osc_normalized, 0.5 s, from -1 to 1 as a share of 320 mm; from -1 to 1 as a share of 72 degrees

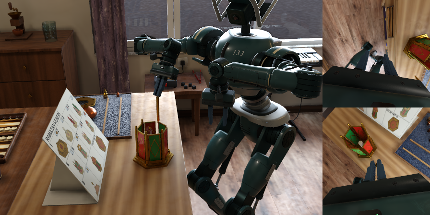R 392 -130 217, 53 19 -83, 35 -94 1, 7. L 338 192 197, 0 0 -100, 60 -80 0, 40. Base. Camera 1233 1194 880, -49 -76 -42, -83 56 -3

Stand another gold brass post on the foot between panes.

[0.070, 0.403, -0.040, 0.000, 0.004, 0.128, 1.00, 0.000, 0.000, 0.000, 0.000, 0.000, 0.000, 0.27, 0.000, 0.000, 0.000]
